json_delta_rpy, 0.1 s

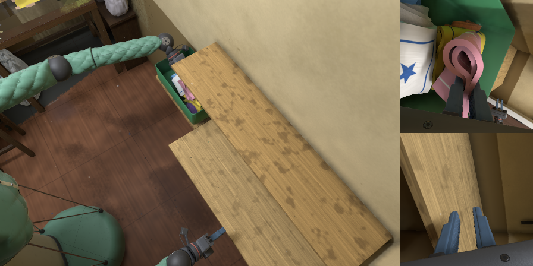R 728 -469 865, 95 4 -31, 31 1 95, 20. L 1013 216 900, 11 -80 -60, 9 -59 80, 10. Base. Camera 595 -554 2079, 23 37 -90, 84 -55 -2

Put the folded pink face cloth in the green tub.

{"left": {"position": {"x": -0.2, "y": 5.3, "z": -2.0}, "rotation": {"roll": 0.4, "pitch": 0.1, "yaw": 0.0}, "grip": 0.00}}
